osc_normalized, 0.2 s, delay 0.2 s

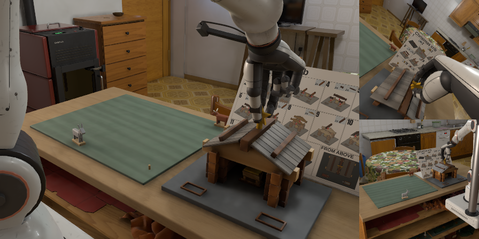R 603 -148 208, 5 -1 -100, 100 7 5, 20, tips 21 46 176, 34 87 177, 9 87 178, -14 58 87, -31 56 78. Base. Camera -101 -455 502, 72 57 -39, 62 -78 1

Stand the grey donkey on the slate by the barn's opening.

[-0.017, 0.026, 0.110, 0.000, 0.000, 0.000, 0.70, 0.000, 0.000, 0.000, 0.000, 0.000, 0.000, 0.000, 0.000, 0.000, 0.000, 0.000, 0.000, 0.000, 0.000, 0.000, 0.000, 0.000, 0.000]
